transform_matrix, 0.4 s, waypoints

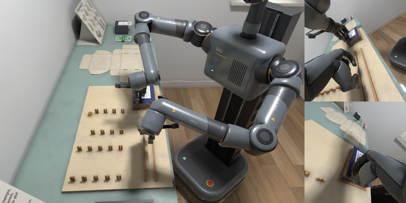R 432 -276 73, 0 -1 -100, -68 -73 1, 15, tips 16 30 124, 25 62 125, 6 61 125, -13 40 66. L 537 -36 79, -2 0 -100, 36 93 -1, 12, tips 17 -26 107, 26 -67 109, 6 -44 74, -13 -40 67. Base. Camera 924 459 814, -48 -59 -65, -80 60 3
right matrix: 0.729 -0.685 -0.003 0.432 -0.685 -0.729 -0.006 -0.276 0.002 0.006 -1.000 0.073; gripper: 0.015; thumb: 0.016 0.030 0.124; index: 0.025 0.062 0.125; middle: 0.006 0.061 0.125; ring: -0.013 0.040 0.066
left matrix: -0.933 0.360 -0.021 0.537 0.360 0.933 -0.002 -0.036 0.019 -0.009 -1.000 0.079; gripper: 0.012; thumb: 0.017 -0.026 0.107; index: 0.026 -0.067 0.109; middle: 0.006 -0.044 0.074; ring: -0.013 -0.040 0.067
base: 0.000 0.000 0.000

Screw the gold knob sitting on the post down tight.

right matrix: 0.037 -0.999 -0.007 0.432 -0.999 -0.037 -0.005 -0.277 0.005 0.007 -1.000 0.072; gripper: 0.000; thumb: 0.017 0.037 0.122; index: 0.025 0.058 0.123; middle: 0.006 0.056 0.123; ring: -0.013 0.040 0.063
left matrix: -0.933 0.360 -0.021 0.538 0.360 0.933 -0.001 -0.037 0.019 -0.009 -1.000 0.079; index: 0.025 -0.067 0.109; middle: 0.006 -0.044 0.075; ring: -0.013 -0.040 0.066
